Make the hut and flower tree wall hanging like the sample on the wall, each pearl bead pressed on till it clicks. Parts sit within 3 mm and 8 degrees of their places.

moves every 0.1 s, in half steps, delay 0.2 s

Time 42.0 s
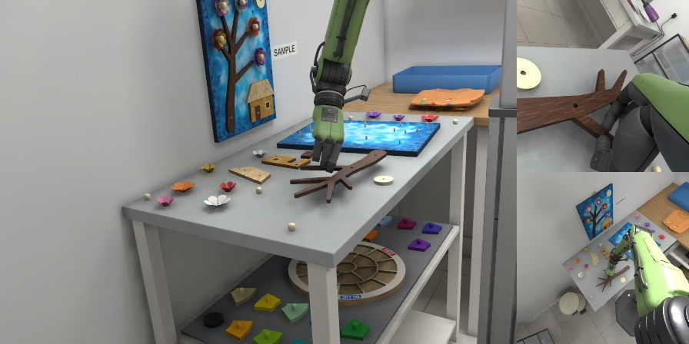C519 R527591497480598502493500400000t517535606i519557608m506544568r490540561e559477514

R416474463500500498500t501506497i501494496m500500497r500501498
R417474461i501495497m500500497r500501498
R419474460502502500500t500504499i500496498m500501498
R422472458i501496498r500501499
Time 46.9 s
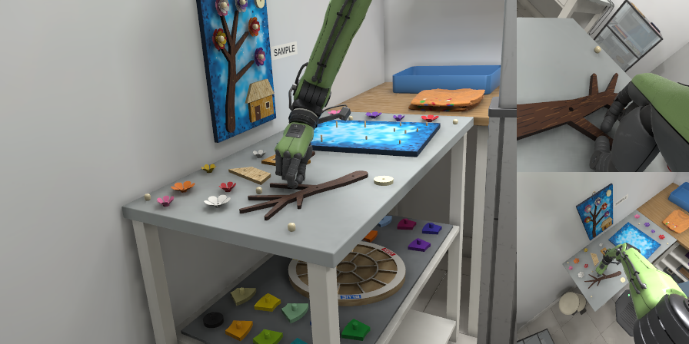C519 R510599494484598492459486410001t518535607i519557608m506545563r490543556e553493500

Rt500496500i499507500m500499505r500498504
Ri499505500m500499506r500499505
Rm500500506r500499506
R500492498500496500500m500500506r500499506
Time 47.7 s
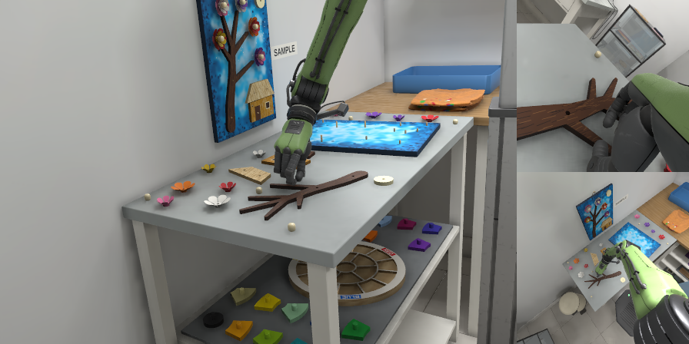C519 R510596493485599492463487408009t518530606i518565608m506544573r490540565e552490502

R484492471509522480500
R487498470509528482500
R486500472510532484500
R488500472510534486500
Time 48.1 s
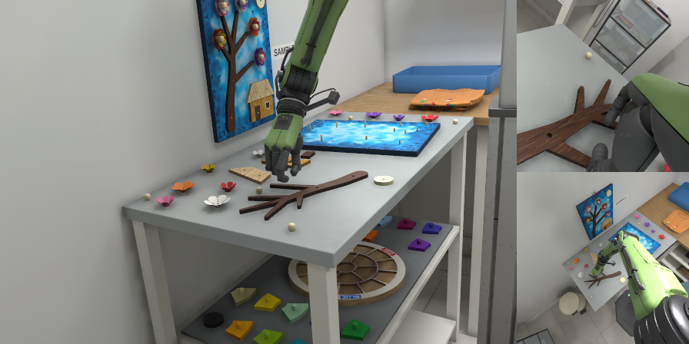C519 R507593488498600498453497412016t517525606i517569608m506544574r490540566e548481508

R490500473509534488500
R492498473509534490500
R494494474507534489500
R494492474506534491500
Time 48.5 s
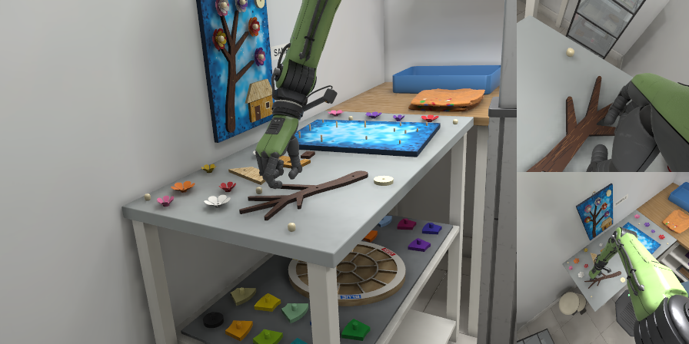C519 R505593483509599504433509427017t517525606i517570608m506544574r490540566e545478509

R494490474508536494500
R496488474508536494500
R498484475507536496500
R499482477507536498500
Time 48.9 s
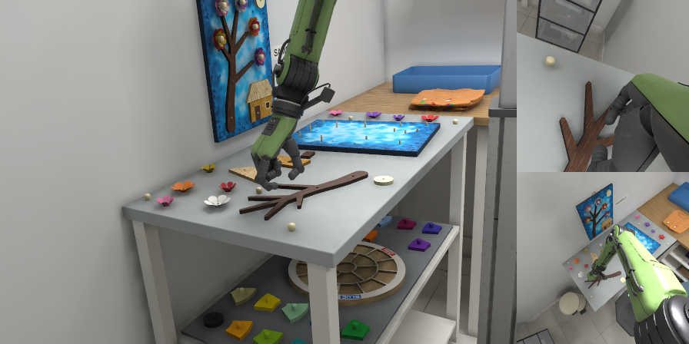C519 R504591477517598506417517447017t517525606i517570608m506544574r490540566e542475510

R501478478504536499500
R503476478504536499500
R503474478506536501500
R505472481505536503500
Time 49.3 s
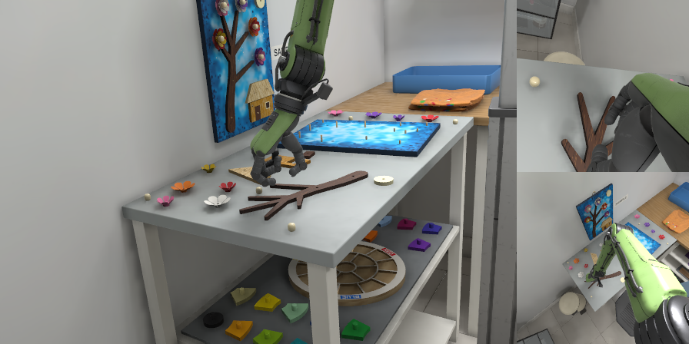C519 R504587473520598505406521472017t517525606i517570608m506544574r490540566e540473510

R504468483503536505500
R506464485503536505500
R508462485504536507500
R510460486504536509500
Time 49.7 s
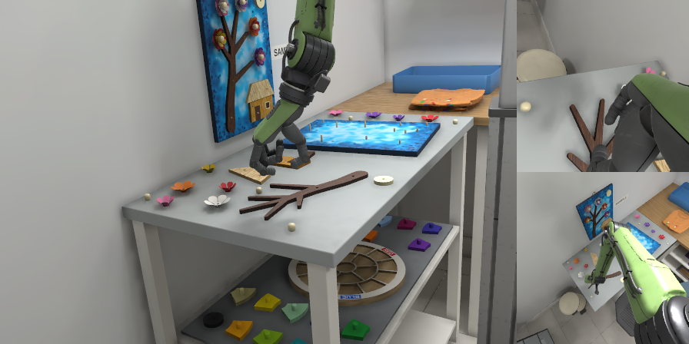C519 R505580468519598503402519499017t517525606i517570608m506544574r490540566e538470510

R511458488502534511500
R510456492502534511500
R512454493503534513500
R512450493502534515500
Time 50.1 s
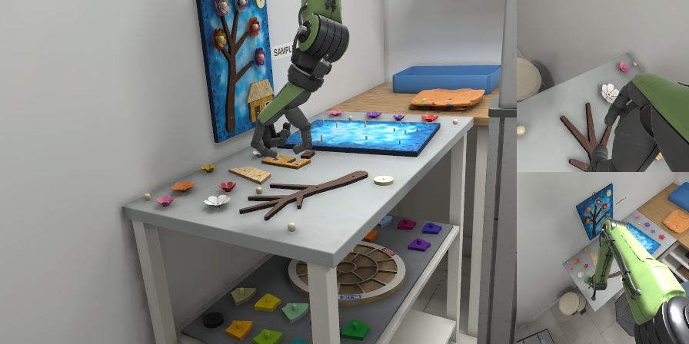C519 R506572466512599501404512525017t517525606i517570608m506544574r490540566e535468510

R512446495500534516500
R511458498501526513500
R506480499501512506500
hold
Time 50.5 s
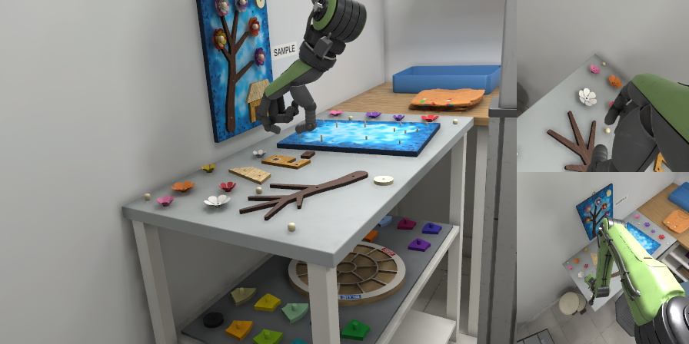C519 R508561464501600500412501548017t517525606i517570608m506544574r490540566e533465509

hold
hold
R500500500
B500500498
B500500488
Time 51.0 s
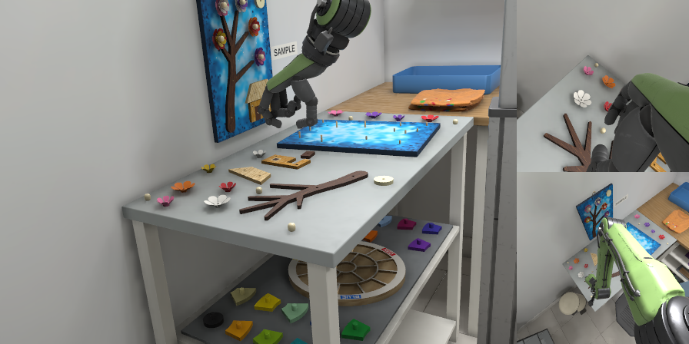C519 R509559464500600500414500550017t517525606i517570608m506544574r490540566e532465509

B500500471
R501500502 B500500455
B500500448
B500500452
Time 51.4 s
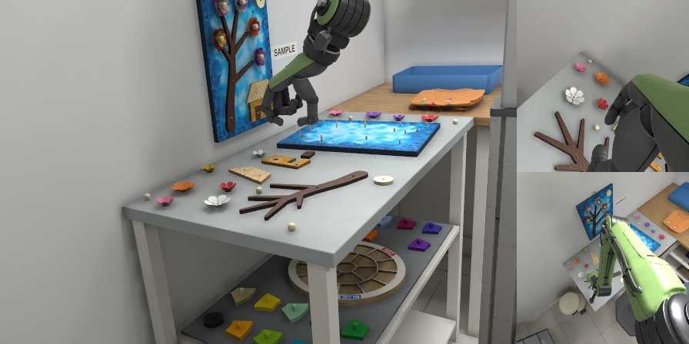C519 R510559468500600500415500553017t517525606i517570608m506544574r490540566e535465513

B500500466
B500500485
R498500496
R498500496
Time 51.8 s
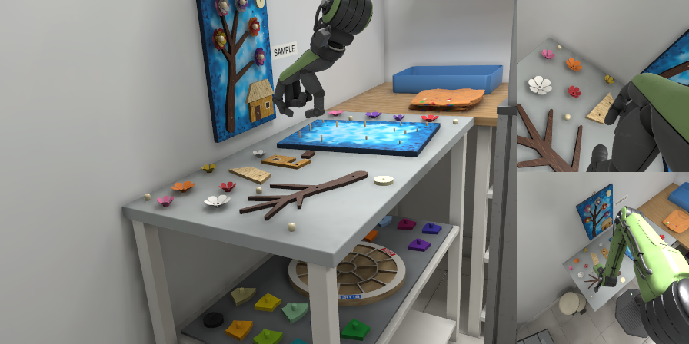C519 R515560484500600500423500564017t517525606i517570608m506544574r490540566e546465524

hold
hold
hold
hold
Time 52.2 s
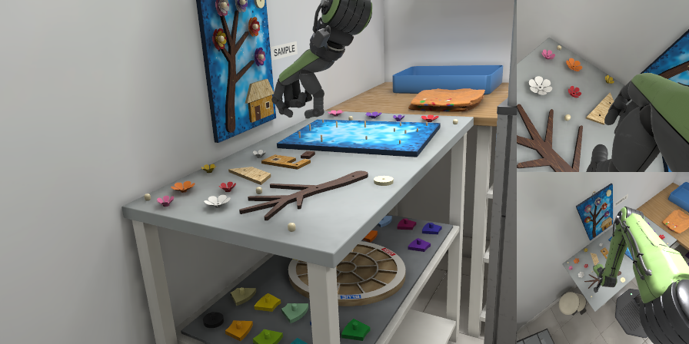C519 R515560484500600500424500564017t517525606i517570608m506544574r490540566e546465524

hold
hold
R500508500e500508500
R500522500e500522500
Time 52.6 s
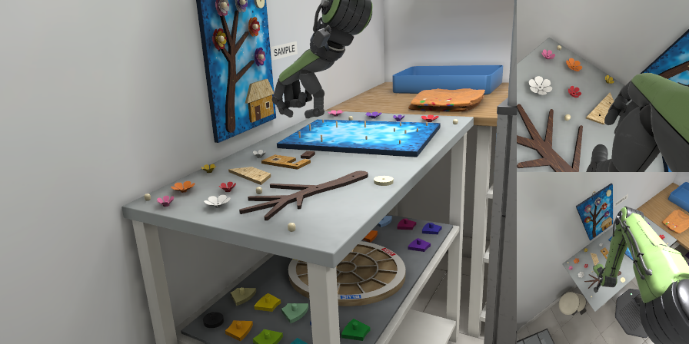C519 R515560484500600500424500564017t517525606i517570608m506544574r490540566e546465524

R500536500e502538500
R502548500e508548501
R502554500e510554501
R502552500e506552500
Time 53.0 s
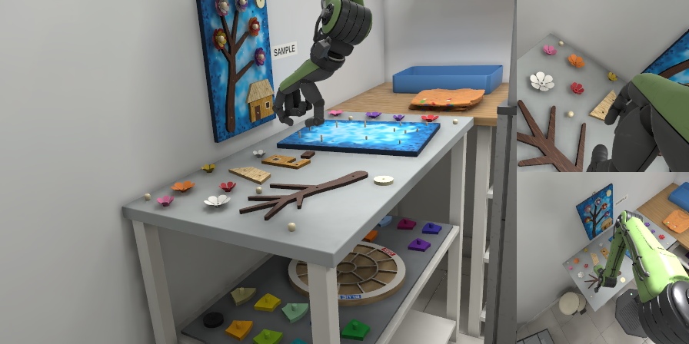C519 R515564484500600500424500564017t517525606i517570608m506544574r490540566e546470524

R502548498e502548500
R500546498e502546500
R500546500e500546500
R500546500e500546500
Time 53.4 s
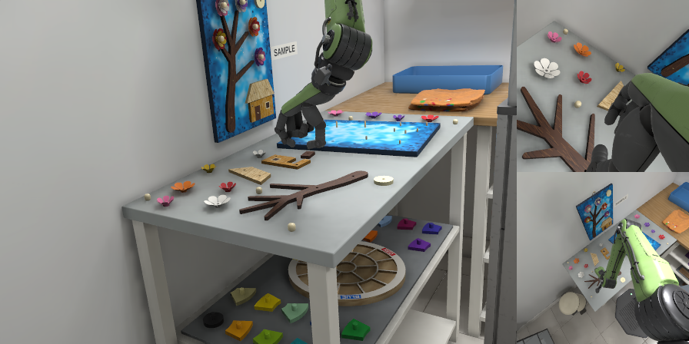C519 R515576484501600500424501565017t517525606i517570608m506544574r490540566e547481524

R502546500e502546500
R502544498e500544500
R502536500e492536501
R500522500e490522501
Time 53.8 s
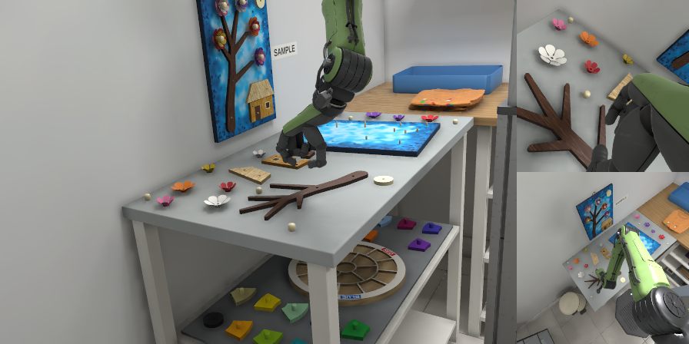C519 R515586484501600500424500565017t517525606i517570608m506544574r490540566e547491524

R500510500
hold
hold
hold
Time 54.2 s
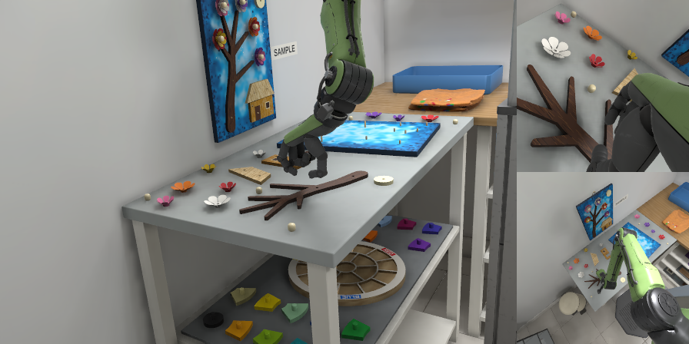C519 R515590484500600500424500564017t517525606i517570608m506544574r490540566e546496524

R500508500500508502500
R500518500500516502500
R502526500502518502500
R502528500502518500500
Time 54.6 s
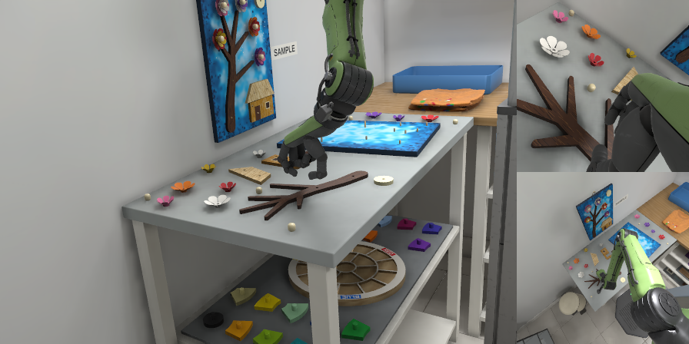C519 R515591484499600500426500567017t517525606i517570608m506544574r490540566e547497524

R500530500500514500500
R500530498498510498500
R500524500500508498500
R500516500500506500500t500504500i500496500
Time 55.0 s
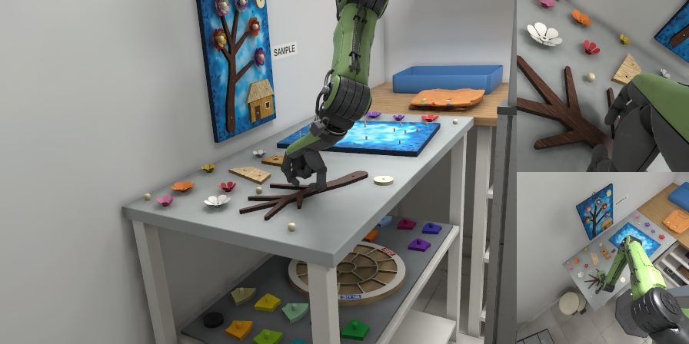C519 R515598484499600500434499575017t517525606i517570608m506544574r490540566e555507521

R500510500t500505500i500495500
Ri501495500
R500502500500500500500i501495500
Ri500497500
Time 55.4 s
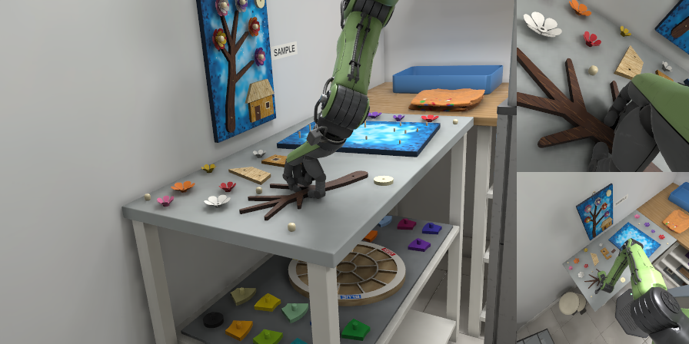C519 R515601484500600500437500578011t517528606i517566608m506544574r490540566e557511519

Rt500499499i500498499
Rt501503498i501495498m500500498r500500498
Rt501508496i502492496m500500497r500500497
Rm500500497
R500498500t500510496i501490496m500500497r500500497
R500490500500494500500m500500497r500500497
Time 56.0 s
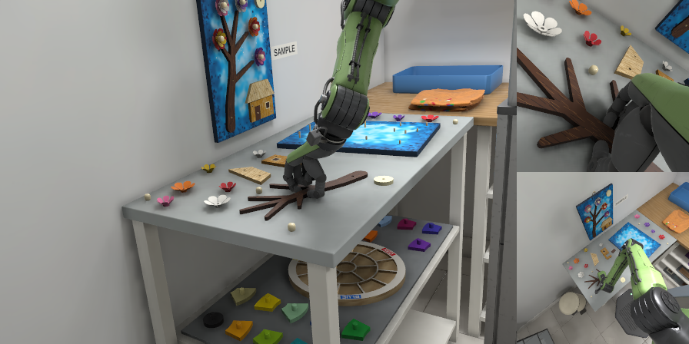C519 R515601484500600500437500578009t518529606i518563607m506544572r490540564e557511519

R498476498500488500500m500500497
R491458491502482502500m500500497r500500497
R479442485504478506500
R462442469505486510500t501509496i502489495m500500497r500501497
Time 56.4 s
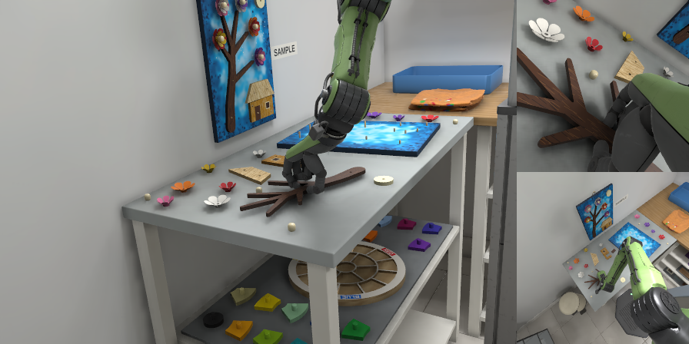C519 R514597483500600500433500574009t517530606i518563608m506544568r490540560e556508521

R447450458507496514500
R437458452507506514500
R433464452507512514500m500501498r500501499
R431470447505518512500
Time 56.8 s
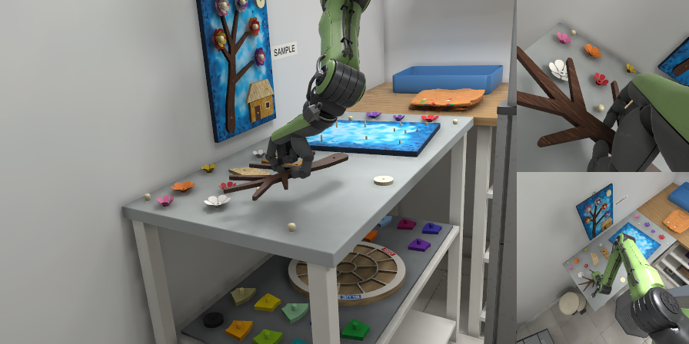C519 R505586477492600504427491568009t518529607i518563608m506544565r490541557e546503520

R432478443504520506500
R438490436500522500500
R447500428496520494500
R457510423493518489500
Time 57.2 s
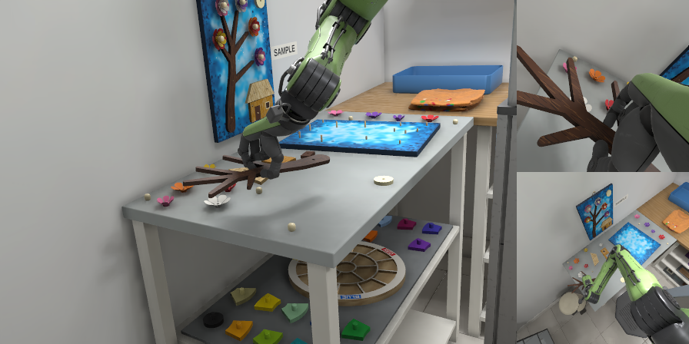C519 R491581465486599509438484577009t518529607i518563608m506545563r490542556e543516509

R467514424491514487500
R483510451495506492500
hold
R502500500500500500500
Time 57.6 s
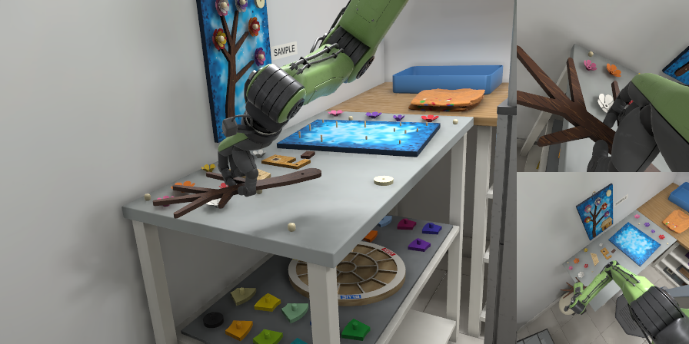C519 R483583451495600506447492584009t518529607i518563608m506545563r490542556e540531489

hold
hold
hold
hold
